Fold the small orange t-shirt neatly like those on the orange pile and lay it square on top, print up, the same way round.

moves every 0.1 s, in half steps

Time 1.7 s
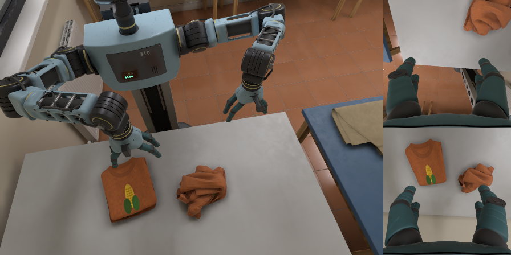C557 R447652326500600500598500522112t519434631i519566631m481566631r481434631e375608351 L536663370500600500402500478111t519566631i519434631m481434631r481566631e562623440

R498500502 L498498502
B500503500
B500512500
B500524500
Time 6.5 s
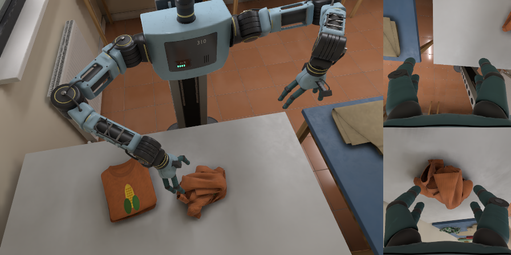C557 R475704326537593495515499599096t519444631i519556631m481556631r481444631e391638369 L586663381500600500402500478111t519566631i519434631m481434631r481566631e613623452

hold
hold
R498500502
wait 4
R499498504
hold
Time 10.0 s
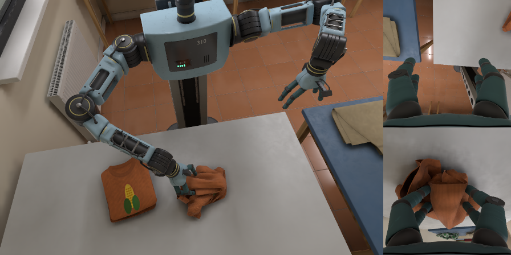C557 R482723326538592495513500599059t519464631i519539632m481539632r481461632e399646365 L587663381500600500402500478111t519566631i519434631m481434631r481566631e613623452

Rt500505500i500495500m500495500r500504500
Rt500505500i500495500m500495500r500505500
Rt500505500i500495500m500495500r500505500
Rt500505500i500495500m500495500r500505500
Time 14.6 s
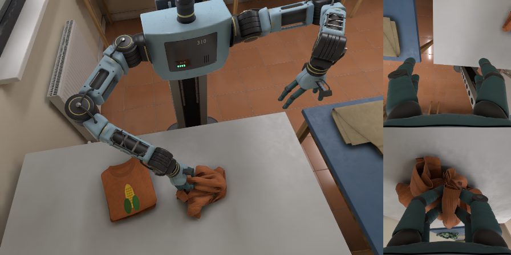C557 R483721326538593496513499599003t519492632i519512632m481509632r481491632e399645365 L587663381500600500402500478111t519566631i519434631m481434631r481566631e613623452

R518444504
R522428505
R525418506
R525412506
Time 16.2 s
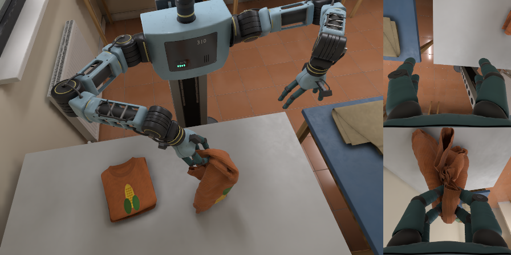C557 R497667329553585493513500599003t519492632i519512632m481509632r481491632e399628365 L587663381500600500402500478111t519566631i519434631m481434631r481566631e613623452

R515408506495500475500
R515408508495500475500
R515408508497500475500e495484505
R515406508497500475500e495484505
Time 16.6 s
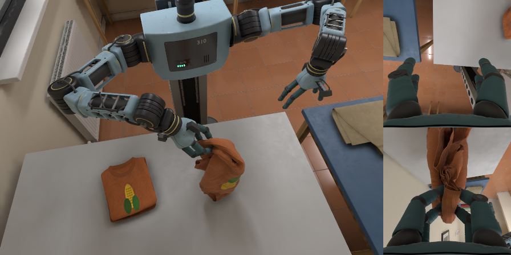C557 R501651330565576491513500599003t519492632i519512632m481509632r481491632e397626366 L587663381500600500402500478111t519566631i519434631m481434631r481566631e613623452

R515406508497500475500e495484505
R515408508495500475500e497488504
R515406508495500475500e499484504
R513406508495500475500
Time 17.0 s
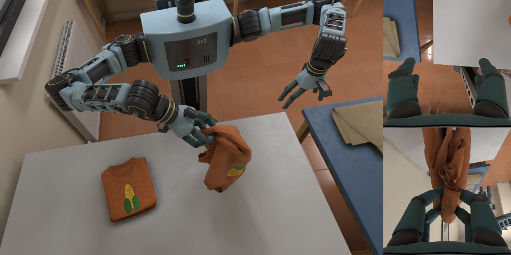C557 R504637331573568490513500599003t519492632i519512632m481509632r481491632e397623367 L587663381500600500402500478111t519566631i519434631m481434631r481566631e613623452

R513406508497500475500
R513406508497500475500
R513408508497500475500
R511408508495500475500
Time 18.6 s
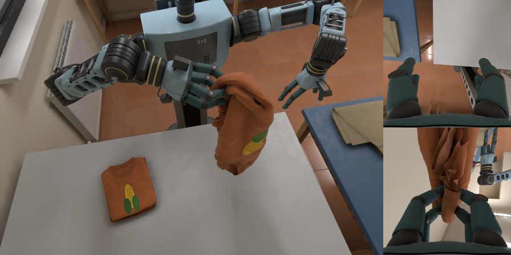C557 R510594333593535487514500599003t519493632i519512632m481509632r481491632e400617366 L587663381500600500402500478111t519566631i519434631m481434631r481566631e613623452

hold
hold
hold
hold
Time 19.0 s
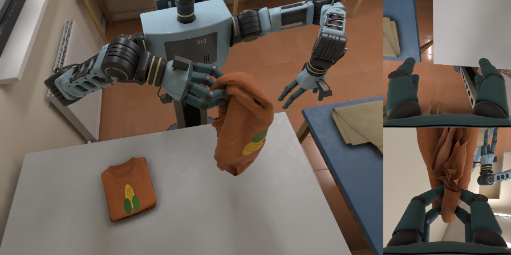C557 R510594333593535487514500599003t519493632i519512632m481509632r481491632e400617366 L587663381500600500402500478111t519566631i519434631m481434631r481566631e613623452

hold
hold
hold
hold
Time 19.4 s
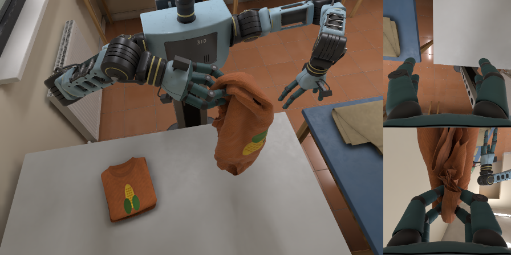C557 R510594333593535487514500599003t519493632i519512632m481509632r481491632e400617366 L587663381500600500402500478111t519566631i519434631m481434631r481566631e613623452

hold
hold
hold
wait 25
R497498504504502499500 L498498502498502502500t500495500i500505500m500505500r500495500
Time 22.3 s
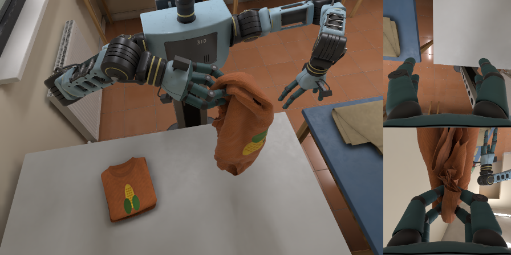C557 R510594333593535487514500599003t519493632i519512632m481509632r481491632e400617366 L587663381500600500402500478111t519566631i519434631m481434631r481566631e613623452

R497498504510504497500e495492505 L497496504494504501500t500488500i500512500m500512500r500488500
R495498503519508497500 L495494503490506503500t500488500i500512500m500512500r500488500
R493498505525510495500 L494492503485508504500t500489500i500511500m500511500r500489500
R491498505533514495500 L492490503483510506500t500489500i500511500m500511500r500489500
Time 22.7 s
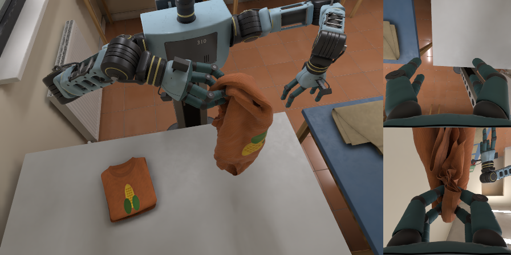C557 R510594333593535487516494598003t518493632i519512632m481509632r481491632e400616367 L586662381499600497402498480093t519554631i519445631m481445631r481555631e613625454

R491498505539516493500 L492488503481512507500t500490500i500511500m500511500r500489500
R491498505543516494500 L492488503479512507500i500511501m500511501r500489501
R491498505545516494500 L492488503479512507500i500503500m500503500r500497500
R491498505545516494500 L489488505477514507500t500492500i500511500m500511500r500489500
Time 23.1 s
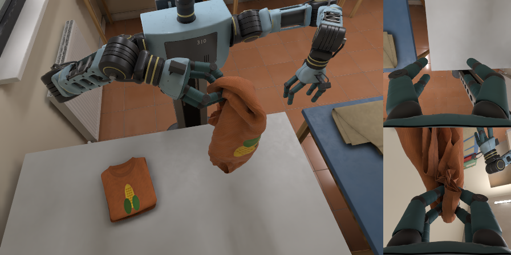C557 R509594334593535487525469592003t518493632i519512632m481509632r481492632e398616368 L585660381494599485401492488070t519543631i519457632m481457632r481543632e614630458

R491498505545518494500 L489488505477514507500t500482498i500525496m500525496r500475496
R489498505546518492500 L489488505477514507500t500496499i500506499m500506499r500494499
R489498505544518492500 L492488503479514507500t500507500i500492500m500492500r500508500
R489498505544518492500e491492509 L492488503479514509500
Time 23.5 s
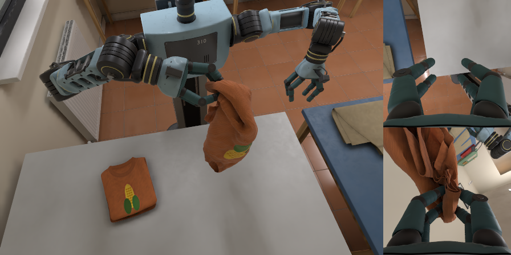C557 R508594334593535487531447579003t517493632i519512632m481509632r481492631e397615369 L584659381489596473401487497052t519536631i519467631m481467631r481533631e613636462

R491498505545516494500e493488509 L492488503479514509500i500490500m500490500r500510500
R491498505545516494500 L492488503477514507500
R491498505545516494500 L492488503477514507500
R491498505545518494500 L490490503477514507500
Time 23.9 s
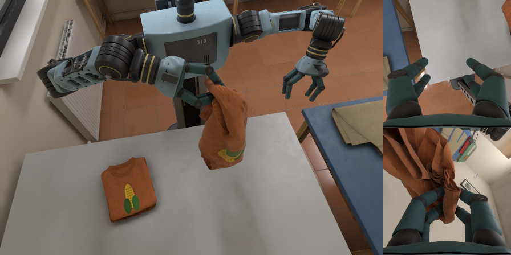C557 R507594335593535487535430563003t517493632i519512632m481509632r481492631e396614370 L582657381483592464402483505068t519543631i519458631m481458631r481542631e612642466

R491498505546518492500 L490490503479514507500
R491498505544518492500 L490488503479514509500
R491498505544518492500 L491488505479512509500
R491498505545516494500r500538470 L492488503477512509500
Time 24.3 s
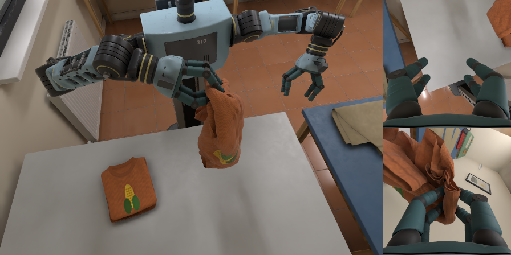C557 R505594335593535486537415537003t517493632i519512632m481509632r481492631e395613371 L581655381475585454403480516069t519543631i519457631m481457631r481543631e611648470

R491498505545516494500 L492490503477514507500
R491498505545516494500 L492490503477514507500
R491498505545518494500t502529481e493490509 L492490503477514507500
R491498505546518492500e490490511 L490488503477514507500
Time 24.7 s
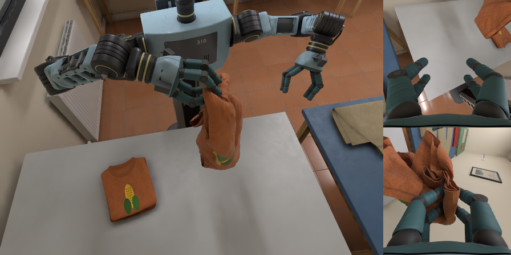C557 R504594336593536487537408511003t517493631i519512632m481509632r481492631e394612372 L580653381468577445406479526069t519543631i519457631m481457631r481543631e608654473

R489498505546518492500 L490488503477514507500
R489498505546518492500 L490488503479514507500
R491498505543516494500 L492488503479514509500
R491498505543516494500 L492490503479514509500e483524518
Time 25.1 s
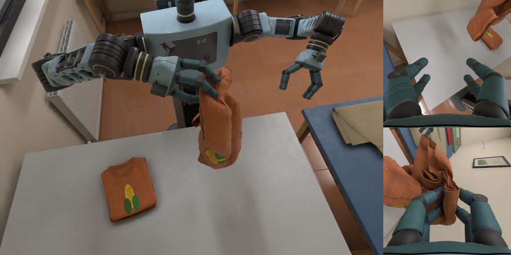C557 R503594336593535487533407484002t517493631i519512632m481509632r481492631e392611374 L578651381460569439409479536069t519543631i519457631m481457631r481543631e605659475

R491500505545516494500 L492490503477514509500e483518524
R491498505546518492500 L492490503477512507500e483516522
R491498507546518492500 L492488503477512507500e483518518
R491498505545518494500 L492488503477514507500e484522512
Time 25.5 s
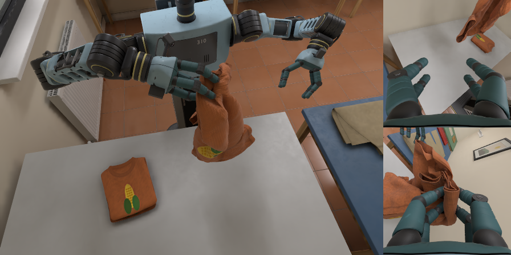C557 R502594336593535487528412462002t517493631i519512632m481509632r481492631e391610375 L577650381453560435412480544069t519543631i519457631m481457631r481543631e603663479

R491498505545516494500 L492490501477514507500e485524506
R493498505545516494500 L490490501477514509500
R493498505545518494500 L490490501477514509500
R491498505543518494500 L490488503477514507500
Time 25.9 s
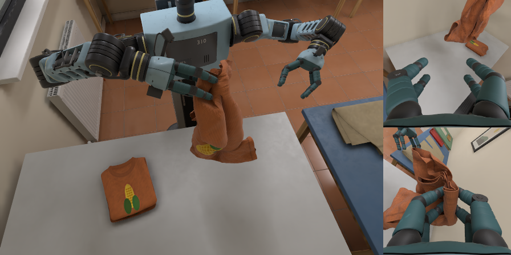C557 R501594337593536487520426436002t516493631i519512632m481509632r481492631e390610376 L575648381445548432418483554069t519543631i519457631m481457631r481543631e600667480

R491498507544518492500e492490511 L492490503479514507500e487516506
R491498505546518492500 L492490503479514507500e490506511
R491498505546516492500 L492490501479514509500
R491498505545516494500 L492490501477512509500
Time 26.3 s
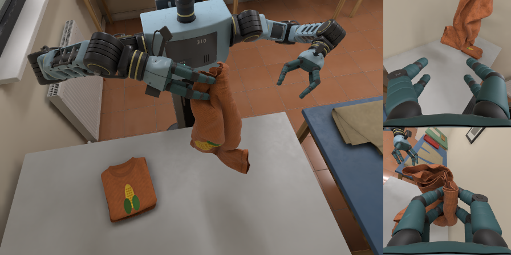C557 R500594337593535487510443418002t516494631i519512632m481509632r481492631e389608378 L574646381438537431423486562069t519543631i519457631m481457631r481543631e598669481

R491498505545516494500 L492490501477512507500e491510505
R491498505545518494500 L490490501477514507500e493504507
R491498505544518492500 L490488501477514507500e495504503
R493498507544518492500 L490488501477514507500
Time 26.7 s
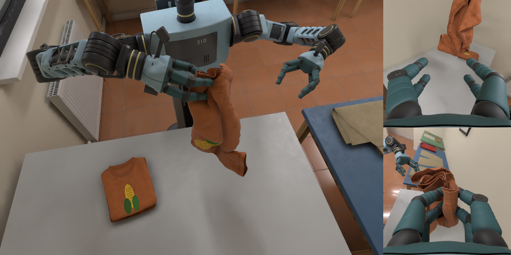C557 R499593338593535487500465406002t516494631i519512632m481509632r481492631e388607379 L573644381431526432428492569069t519543631i519457631m481457631r481543631e597670482

R493498507543516494500 L492490501479512507500
R493498505541516494500 L492490501479512507500
R494498503537514495500 L492492501481512507500e498506498
R494498503531512496500 L494492503485510506500e500498500
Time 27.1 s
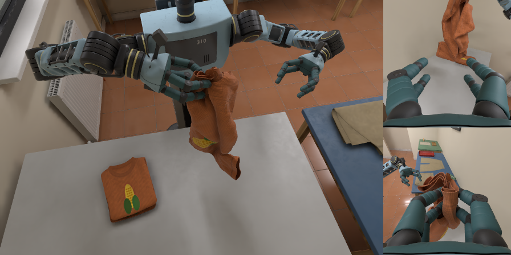C557 R498593338593535487490488401002t516494631i519512632m481509632r481492631e387607380 L571643380426515434433498575069t519543631i519457631m481457631r481543631e596672481

R494498503523508497500 L495494503489506505500e503492505
R495498503514506498500 L495496503494504503500
hold
L498498502
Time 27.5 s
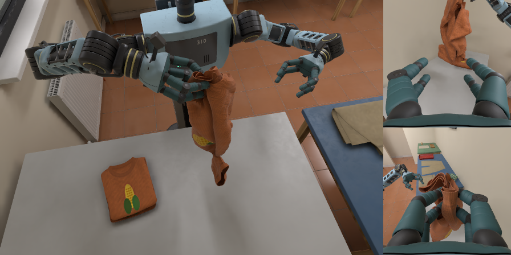C557 R498593338593535487486498401002t516494631i519512632m481509632r481492631e387607381 L571642381424510436436500577069t519543631i519457631m481457631r481543631e596672482

hold
hold
hold
R497498504
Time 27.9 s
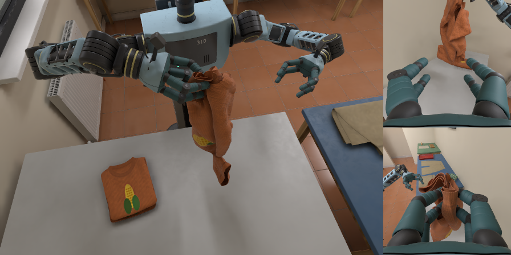C557 R498593338593535486486498401002t516494631i519512632m481509632r481492631e387607381 L571642381424510436436500577069t519543631i519457631m481457631r481543631e596672482

L497498504
R497498506
L497498504
R497498504
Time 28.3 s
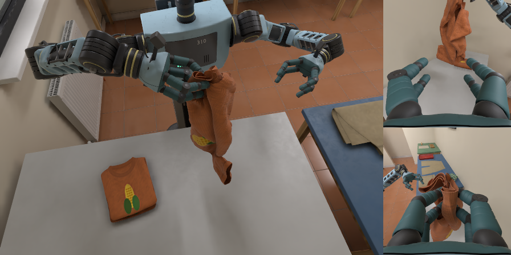C557 R498593339593535486486498401002t516494631i519512632m481509632r481492631e387607381 L571642381424510436436500577069t519543631i519457631m481457631r481543631e596672482

hold
hold
hold
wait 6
L491510493500502502500t500495500i500505500m500505500r500495500
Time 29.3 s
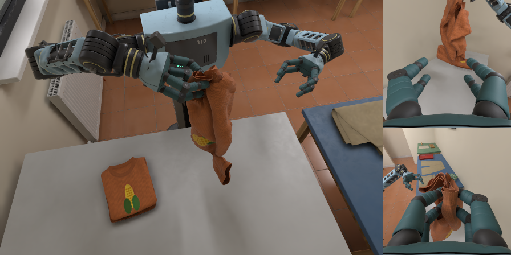C557 R498593339593535486486498401002t516494631i519512632m481509632r481492631e387607381 L571642381424510436436500577069t519543631i519457631m481457631r481543631e596672482

L483522479499504504500
L471540462499508508500t500495500i500505500m500505500r500495500
L463554448499512510500t500495500i500505500m500505500r500495500
L456564439498516514500t500495500i500505500m500505500r500495500e537466465
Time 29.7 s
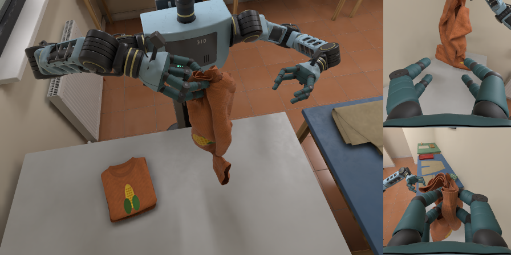C557 R498593339593535486486498401002t516494631i519512632m481509632r481492631e387607381 L567647376421507439439498579058t519537631i519462631m481462631r481538631e598671479

L454566439498516514500t500497500i500505500m500505500r500495500e569390465
L465556451500510512500t500488498i500518497m500518497r500482497e569372465
L478540469t500496499i500506499m500506499r500494499e550398475
Lt500501500i500498500m500498500r500502500e523450481
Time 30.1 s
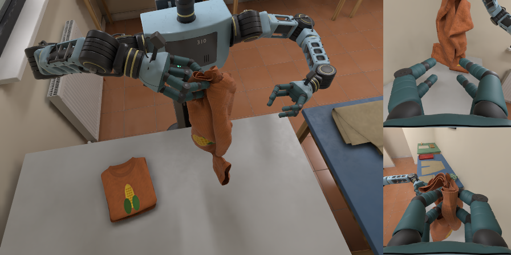C557 R498593338593535486486498401002t516494631i519512632m481509632r481492631e387606381 L561656367416501446446494584037t519528630i519474630m481474630r481526630e607656474

L495508495
hold
hold
hold
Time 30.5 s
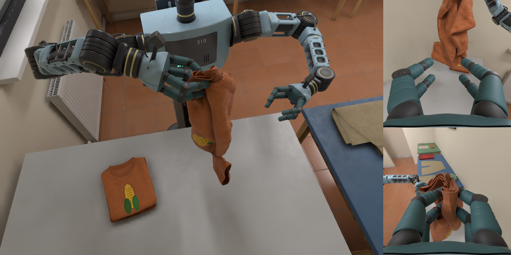C557 R498593339593535486486498401002t516494631i519512632m481509632r481492631e387606381 L561657367416500445445494583048t519533631i519467631m481467631r481533631e608654473

hold
hold
hold
L500500502499502496500
L500502502497504490500
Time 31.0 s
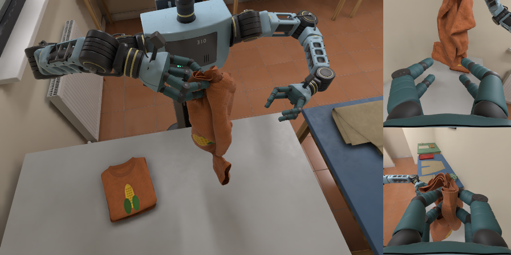C557 R498593339593535486486498401002t516494631i519512632m481509632r481492631e387606381 L561657366416501445445494583049t519533631i519467631m481467631r481533631e608653473

L500506502497508481500
L500508500495510475500
L500510500494512469500
L500512500493512465500e514462476
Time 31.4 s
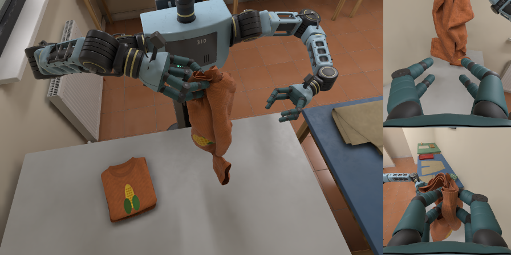C557 R498593339593535486486498401002t516494631i519512632m481509632r481492631e387606381 L561659366414510449449502586049t519533631i519467631m481467631r481533631e610650471

L500514498493514461500e515454476
L500514498494514459500e514454472
L499514496494514459500e512458469
L499514496494514459500e510464469
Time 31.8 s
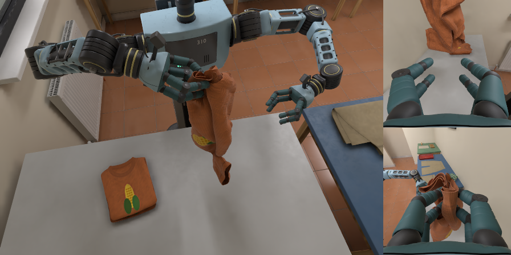C557 R498593339593535486486498401002t516494631i519512632m481509632r481492631e387606381 L561661366415525454457514589049t519533631i519467631m481467631r481533631e612644467

L499514496492516458500e510466471
L499514496492516458500e508470471
L499514494492514458500
L499514492495514461500
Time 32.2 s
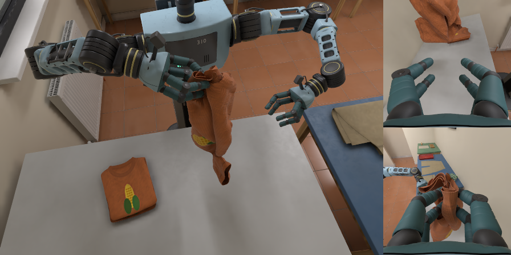C557 R498593339593535486486498401002t516494631i519512632m481509632r481492631e387606381 L562664365419544461471528591049t519533631i519467631m481467631r481533631e613639463

L496514485501514476500
L489516476511516495500
L477518460519516511500e504464412
L465522447523516521500e499478391
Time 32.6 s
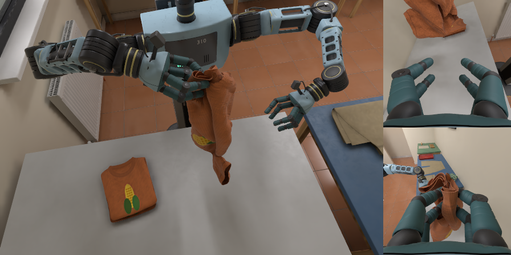C557 R498593339593535486486498401002t516494631i519512632m481509632r481492631e387606381 L560667362420551470481526595049t519533631i519467631m481467631r481533631e614633454

L451522433526514528500e490494371
L440520425528514530500e480508366
L436518426528514530500e472524369
Re502498498 L434514434528514532500e466544382
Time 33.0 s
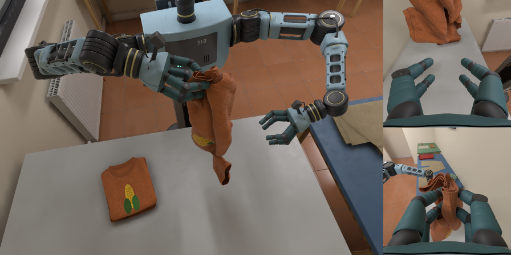C557 R498593338593535486486498401002t516494631i519512632m481509632r481492631e387606381 L552671350411542485487509599049t519533631i519467631m481467631r481533631e612633434

L438510451524512534500e466562410
R497498504 L444508466519510535500e467574431
L452504481515508538500e470586453
L457500488510506542500e470590470
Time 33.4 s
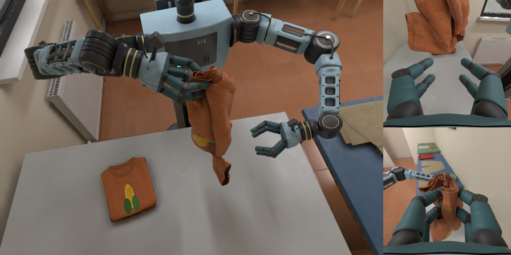C557 R498593338593535486486498401002t516494631i519512632m481509632r481492631e387606381 L543672343404526496494495600049t519533631i519467631m481467631r481533631e607643421

L459498492508504544500e469592477
L460496494508504544500e464590483
L462494495506504543500e460588484
L462490497506504545500e456584486
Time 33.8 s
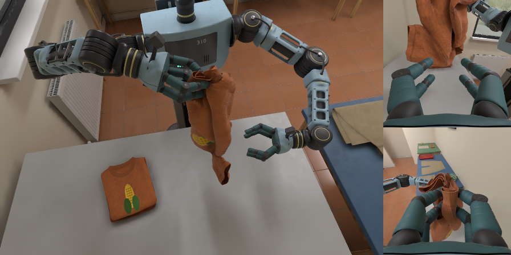C557 R498593338593535486486498401002t516494631i519512632m481509632r481492631e387606381 L536671342400503499499489599049t519533631i519467631m481467631r481533631e601657418

L464488497506504545500e453580487
L464486499506504545500e449576489
L465482501506504543500e447574493
L467478503508504544500e444570494
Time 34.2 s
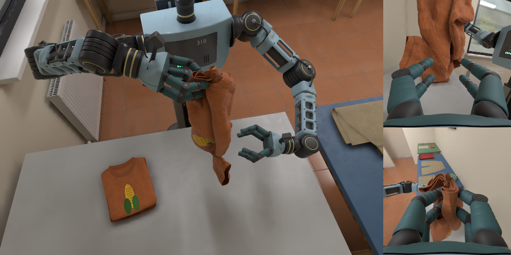C557 R498593338593535486486498401002t516494631i519512632m481509632r481492631e387606381 L531668341402478502505486599049t519533631i519467631m481467631r481533631e594670416

L469476506508506544500e442566498
L471474508506506543500e441562500
L474472511506504541500e443556502
L478472511505504537500e449550505
